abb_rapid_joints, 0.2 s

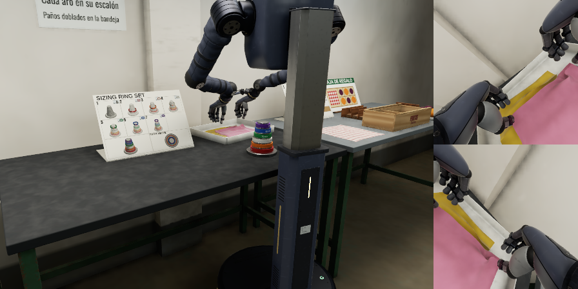R joints 54 25 -78 56 59 -29 8, 663 -136 77, 4 1 -100, 87 49 4, 20, tips 15 29 124, 21 64 126, 4 64 125, -13 65 122, -28 66 110. L joints 45 11 -76 69 7 -69 82, 596 34 77, 4 1 -100, -97 -23 -4, 23, tips 15 -28 125, 21 -65 125, 4 -65 125, -13 -66 122, -28 -66 110. Torso joints 870. Base. Camera -1029 720 453, 89 -37 -28, -38 -92 1
T_ROB_R: MoveAbsJ [53.7,24.7,-78.5,56.2,58.7,-29.1,7.7], vmax, fine, tool0;
T_ROB_R: g_MoveTo 20.0;
T_ROB_R: Set_thumb [14.6,28.9,124.3];
T_ROB_R: Set_index [20.8,64.1,125.6];
T_ROB_R: Set_middle [4.1,63.6,124.8];
T_ROB_R: Set_ring [-12.8,64.7,122.3];
T_ROB_R: Set_little [-28.1,66.2,109.9];
T_ROB_L: MoveAbsJ [45.2,10.7,-75.6,69.5,7.1,-69.0,82.3], vmax, fine, tool0;
T_ROB_L: g_MoveTo 22.5;
T_ROB_L: Set_thumb [14.6,-27.7,124.6];
T_ROB_L: Set_index [21.0,-65.3,125.3];
T_ROB_L: Set_middle [4.3,-65.2,125.4];
T_ROB_L: Set_ring [-12.8,-65.5,121.8];
T_ROB_L: Set_little [-28.1,-65.8,109.5];
Set_torso [869.6];
Set_base [0.0,0.0,0.0];

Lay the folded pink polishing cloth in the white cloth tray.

T_ROB_R: MoveAbsJ [52.5,34.1,-76.8,73.7,49.8,-34.2,18.8], vmax, fine, tool0;
T_ROB_R: g_MoveTo 46.0;
T_ROB_R: Set_thumb [14.7,12.2,124.2];
T_ROB_R: Set_index [20.9,81.3,125.5];
T_ROB_R: Set_middle [4.1,81.4,125.2];
T_ROB_R: Set_ring [-12.3,79.2,121.8];
T_ROB_R: Set_little [-29.1,83.3,109.5];
T_ROB_L: MoveAbsJ [44.2,12.9,-75.2,81.6,5.9,-78.6,83.6], vmax, fine, tool0;
T_ROB_L: g_MoveTo 49.4;
T_ROB_L: Set_thumb [14.7,-10.6,124.5];
T_ROB_L: Set_index [21.0,-83.2,125.3];
T_ROB_L: Set_middle [4.3,-83.1,125.3];
T_ROB_L: Set_ring [-12.8,-83.5,121.4];
T_ROB_L: Set_little [-29.1,-85.4,109.6];
